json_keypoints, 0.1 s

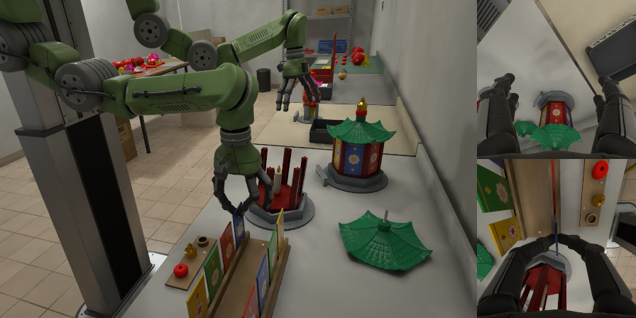R 508 -172 100, 0 0 -100, -100 1 0, 0, tips 18 -6 145, 18 7 145, -18 51 146, -18 -51 147. L 547 355 181, 11 -9 -99, 61 79 0, 126, tips 18 74 147, 18 -74 147, -18 -74 147, -18 74 147. Base. Camera 704 -679 473, -32 84 -43, 94 33 -6
{"right": {"points": [507.7, -171.8, 219.9, 517.6, -172.2, 99.9, 497.6, -171.9, 99.9], "thumb": [17.9, -6.1, 145.4], "index": [18.4, 7.1, 145.3], "middle": [-18.4, 50.6, 146.5], "ring": [-18.4, -50.5, 146.6]}, "left": {"points": [533.9, 365.6, 300.1, 591.5, 413.1, 181.0, 501.8, 297.8, 181.3], "thumb": [18.4, 74.0, 146.6], "index": [18.4, -74.1, 146.5], "middle": [-18.4, -74.1, 146.5], "ring": [-18.4, 74.1, 146.5]}, "base": [0.0, 0.0, 0.000]}

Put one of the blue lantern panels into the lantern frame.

{"right": {"points": [508.2, -172.1, 231.3, 518.1, -172.5, 111.3, 498.1, -172.2, 111.3], "thumb": [17.8, 8.0, 138.9], "index": [18.4, -12.3, 135.1], "middle": [-18.4, 50.9, 147.1], "ring": [-18.4, -50.6, 146.5]}, "left": {"points": [533.7, 365.5, 300.1, 591.4, 413.0, 181.2, 501.7, 297.7, 181.3]}, "base": [0.0, 0.2, 0.000]}
